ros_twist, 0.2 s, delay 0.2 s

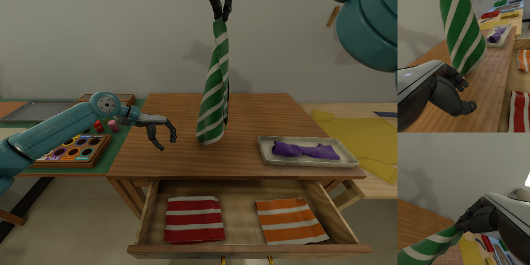R 620 -47 1282, 29 -24 -92, 81 -45 38, 0, tips 13 49 124, 21 48 125, 2 50 127. L 540 114 928, -28 -32 -90, -76 65 0, 35, tips 15 -22 124, 21 -72 125, 4 -72 126. Base. Head 0 42. Camera 177 0 1307, 74 0 -67, 0 -100 0

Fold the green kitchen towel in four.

right_twist: {linear: {x: 0.000, y: 0.000, z: 0.000}, angular: {x: 0.00, y: 0.00, z: 0.00}}
right_gripper: {position: 0.000}
right_thumb: {thumb_x: 0.000, thumb_y: 0.000, thumb_z: 0.000}
right_index: {index_x: 0.000, index_y: 0.000, index_z: 0.000}
right_middle: {middle_x: 0.000, middle_y: 0.000, middle_z: 0.000}
left_twist: {linear: {x: 0.000, y: 0.000, z: 0.000}, angular: {x: 0.00, y: 0.00, z: 0.00}}
left_gripper: {position: 0.036}
left_thumb: {thumb_x: 0.000, thumb_y: 0.000, thumb_z: 0.000}
left_index: {index_x: 0.000, index_y: 0.000, index_z: 0.000}
left_middle: {middle_x: 0.000, middle_y: 0.000, middle_z: 0.000}
cmd_vel: {linear: {x: 0.000, y: 0.000}, angular: {z: 0.00}}
head: {pan: 0.00, tilt: 0.00}
